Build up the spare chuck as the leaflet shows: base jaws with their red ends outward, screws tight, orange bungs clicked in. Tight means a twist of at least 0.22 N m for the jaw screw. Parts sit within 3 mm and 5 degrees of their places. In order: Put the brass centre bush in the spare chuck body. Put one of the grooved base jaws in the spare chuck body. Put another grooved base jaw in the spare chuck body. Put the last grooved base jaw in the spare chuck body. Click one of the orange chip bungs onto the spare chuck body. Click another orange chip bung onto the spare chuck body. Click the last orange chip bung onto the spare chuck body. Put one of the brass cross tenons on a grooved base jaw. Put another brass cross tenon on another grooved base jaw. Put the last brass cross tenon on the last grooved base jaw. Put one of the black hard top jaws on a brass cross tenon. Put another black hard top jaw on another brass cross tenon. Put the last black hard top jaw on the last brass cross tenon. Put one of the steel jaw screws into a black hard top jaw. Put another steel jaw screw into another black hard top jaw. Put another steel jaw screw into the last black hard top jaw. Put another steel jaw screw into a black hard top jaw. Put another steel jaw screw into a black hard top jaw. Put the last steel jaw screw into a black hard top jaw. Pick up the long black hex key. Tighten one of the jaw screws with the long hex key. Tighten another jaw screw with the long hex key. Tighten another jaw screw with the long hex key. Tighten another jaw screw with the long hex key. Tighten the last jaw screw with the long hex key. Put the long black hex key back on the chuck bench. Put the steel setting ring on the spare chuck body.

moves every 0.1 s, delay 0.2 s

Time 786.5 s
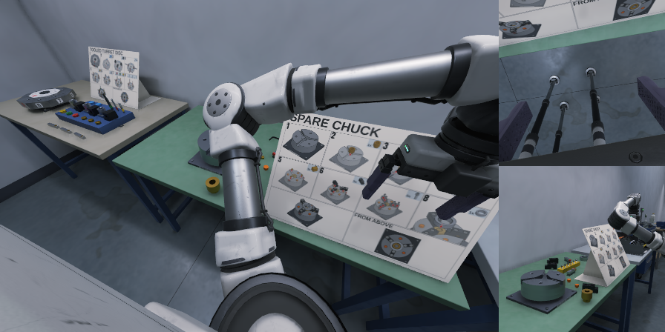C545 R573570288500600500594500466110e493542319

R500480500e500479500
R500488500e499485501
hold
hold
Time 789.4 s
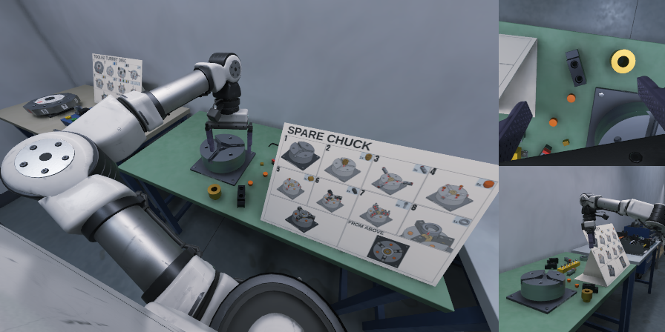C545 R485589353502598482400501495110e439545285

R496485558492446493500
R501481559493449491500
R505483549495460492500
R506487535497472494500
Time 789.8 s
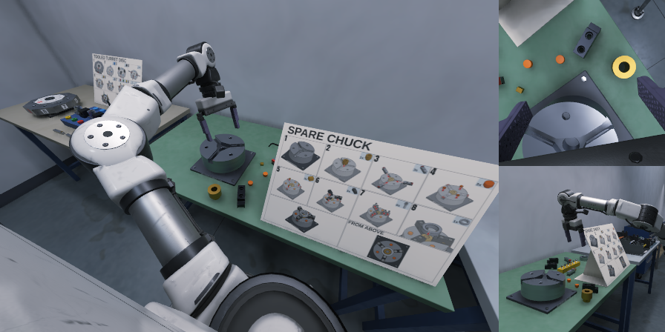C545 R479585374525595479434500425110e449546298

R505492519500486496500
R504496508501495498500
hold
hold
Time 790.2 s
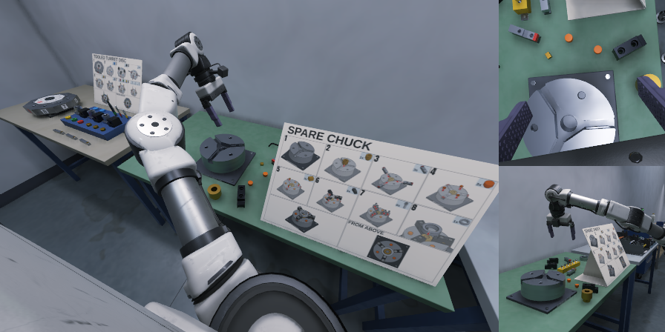C545 R479580389541591488473500404110e459549308

R501500500
hold
B501501500
B504505499
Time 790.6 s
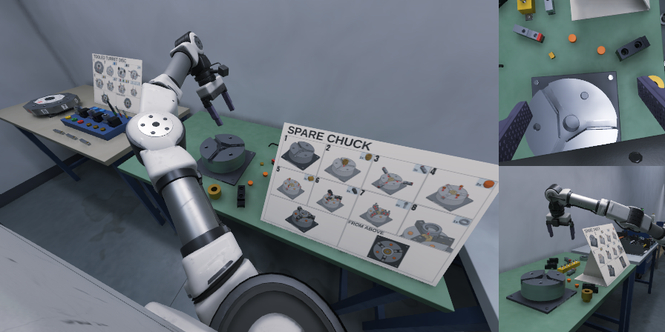C545 R480580390541591489473500404110e459549308

B508511498
B512518498
B515524497
B519529497
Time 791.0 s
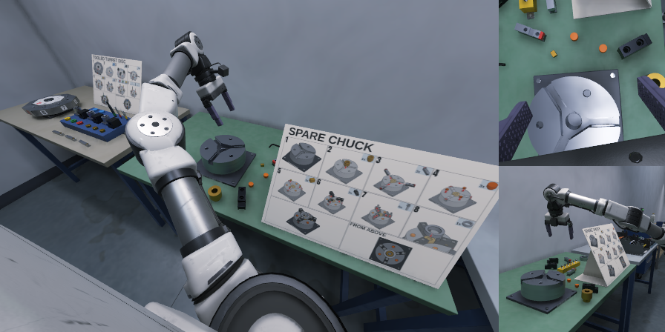C545 R480580390541591489473500404110e459549307

B523533496
R500501501 B526536495
B527539494
B528542494
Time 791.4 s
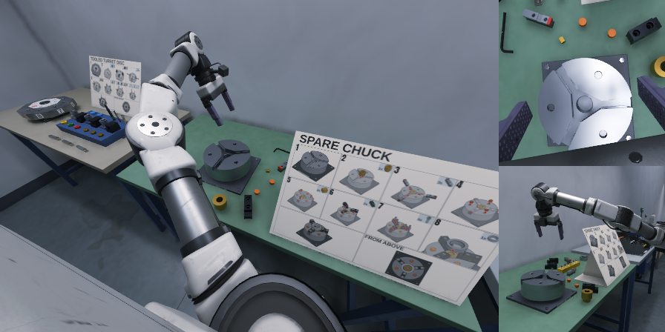C545 R480580390541591489473500404110e460549306

B529543495
B530544495
B530543495
B530542494
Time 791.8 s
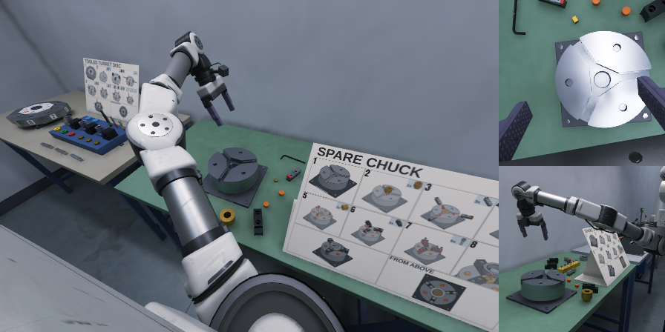C545 R480580390541591489473500404110e460549306

B528540494
B526538495
B523534496
B520529496
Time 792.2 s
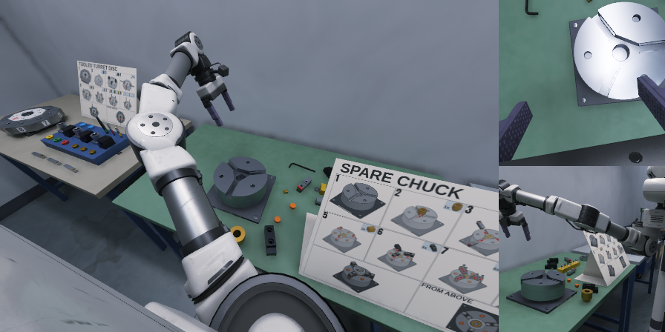C545 R480580390541591489473500404110e460549306

B516524497
B512518498
B508512498
B505506499
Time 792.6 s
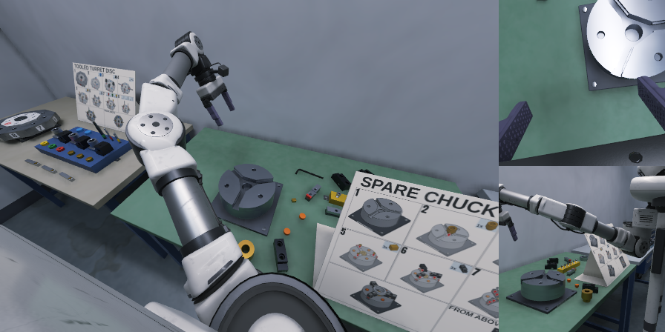C545 R480580390541591489473500404110e459549307

hold
hold
hold
hold
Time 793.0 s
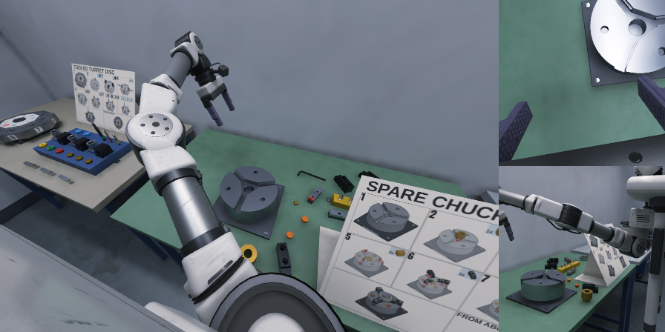C545 R480580390541591489473500404110e459549308

hold
B499500500
B490497500
B475493499
B459489498
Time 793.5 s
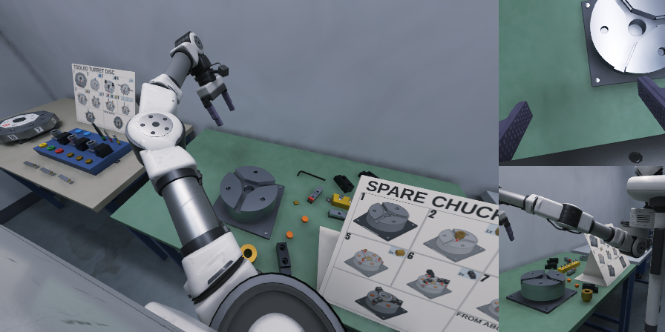C545 R480580390541591489473500404110e459549308

B450486498
B450486498
B457488498
B471492498
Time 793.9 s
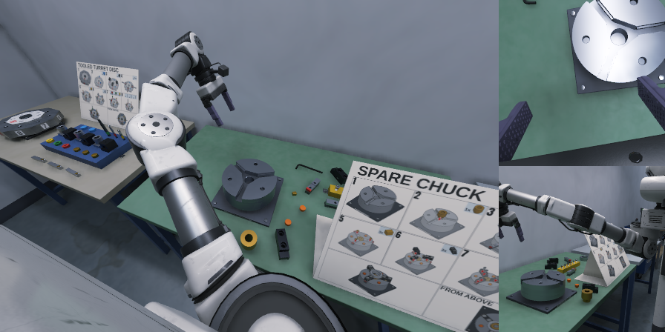C545 R480580390541591489473500404110e459549308

hold
hold
hold
hold
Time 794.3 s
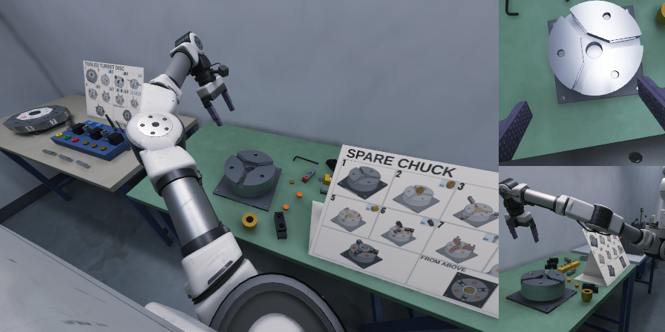C545 R480579390541591489473501404110e459549309

hold
hold
hold
hold
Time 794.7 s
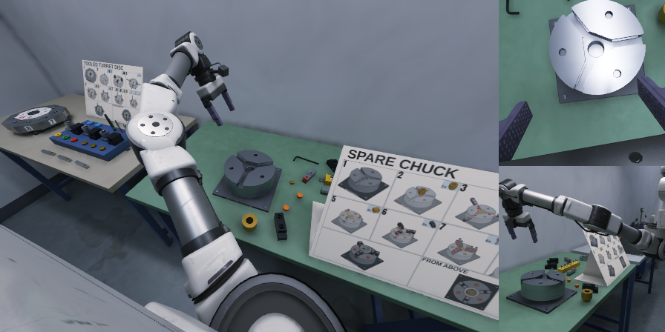C545 R480580390541591489473500404110e459549309

hold
hold
R500501499500500500486
R502507492500502500500
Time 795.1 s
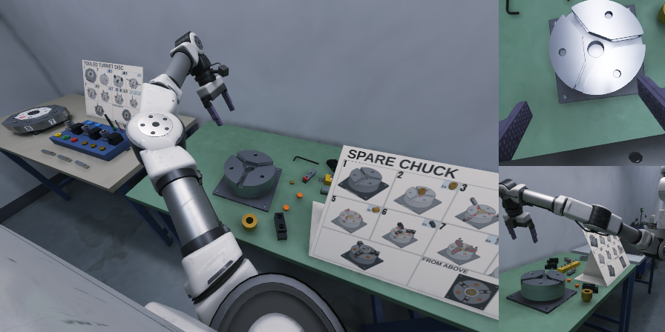C545 R480580390541591489473500404110e459549308

R504513482500506500500
R507524468500510500500
R510532457500513500500
R512538450500516501500
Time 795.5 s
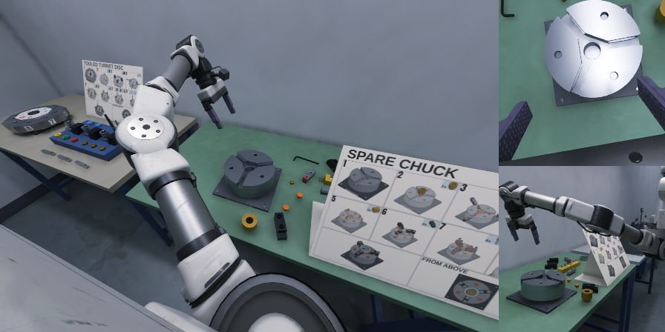C545 R481583386540591488470500405110e454549305

R513538447500518501500
R513538446501518502500
R513538447502518503500
R514537447503518505500
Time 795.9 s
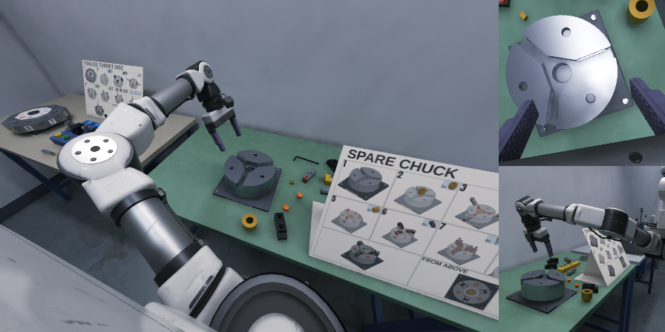C545 R486597367535591480450500413096e440551292

R515537448505519506500
R516537449507519508500
R516537450509518508500
R516535452512516509500
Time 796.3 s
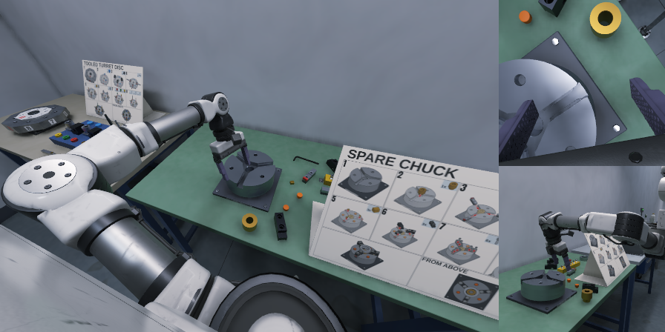C545 R492613345523594477429500429096e432553280

R516533455513515509500e491503483
R513525465511512507500e491514490
R510517477508508504500e492515494
R505508489505504502500
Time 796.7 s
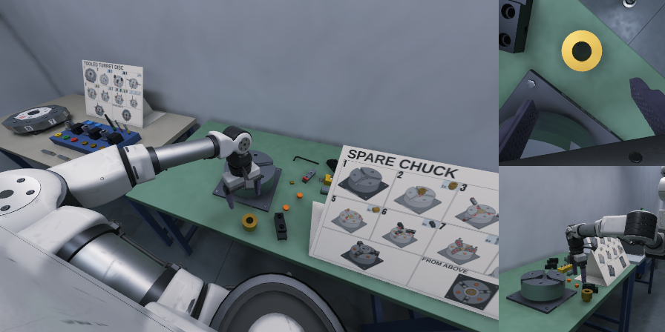C545 R499627326506599489415500448096e429552272

hold
R500500499
hold
R500501500499500500480
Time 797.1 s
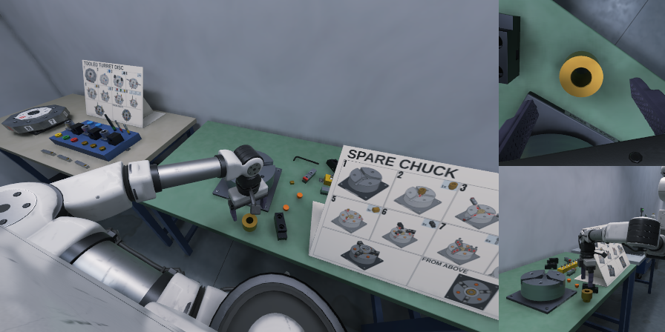C545 R501632319502600497411500455096e427556270

R501507499
R501514498
R502521497
R502523497
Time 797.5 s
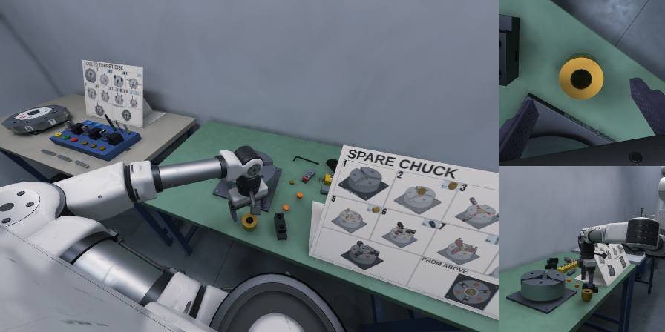C545 R501634319502600496411500455091e427556270

R501522498
R500518499
R500513500
R500508500
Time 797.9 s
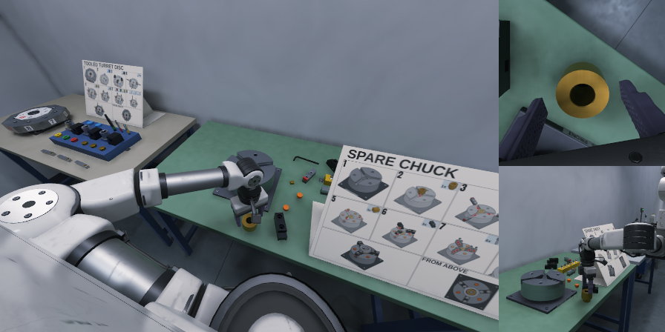C545 R502643318502600496411500455076e427560273

R500504500
hold
hold
hold
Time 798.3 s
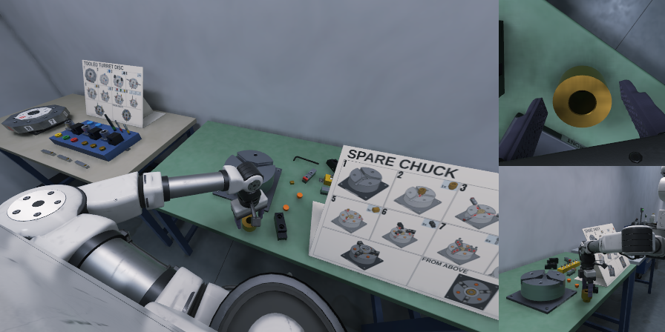C545 R502646318502600496411500455076e427562274

R500500500500500500460
R500500500500500500460
R500500500500500500460
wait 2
R500500500500500500460
R500500500500500500490
R500500500500500500490
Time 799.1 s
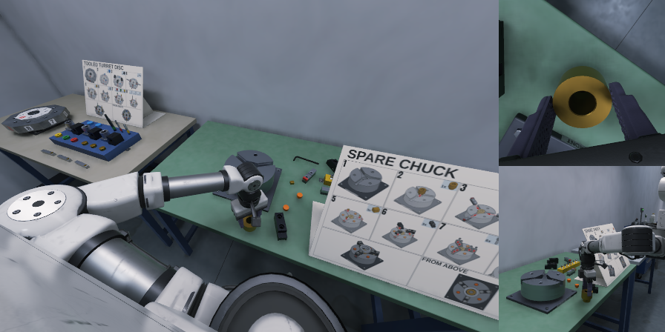C545 R502646318502600496411500455054e427562274

R500500500500500501490
hold
hold
R499500500500500500500
